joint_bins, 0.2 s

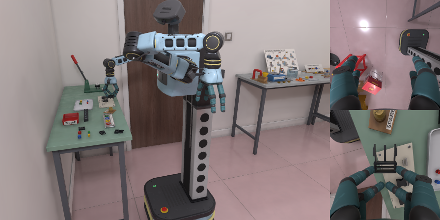R joints 90 96 -102 115 86 -79 34, 363 -438 80, 0 1 -100, 97 -25 0, 40, tips 19 -28 131, 19 29 131, -19 8 126, -19 -9 126. L joints 114 8 61 129 -124 -93 -54, 76 496 296, 0 0 -100, 0 -100 0, 112, tips 19 66 131, 19 -66 131, -19 -66 131, -19 66 131. Torso joints 656. Base. Camera 485 1253 590, -28 -89 -36, -96 30 0

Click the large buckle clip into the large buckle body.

145 142 114 114 127 126 178 59 128 128 128 128 128 128 128 128 128 128 128 128 128 128 128 128 128 128 128 255 128 128 128 128 128 128 128 128 128 128 128 128 129 128 128 128
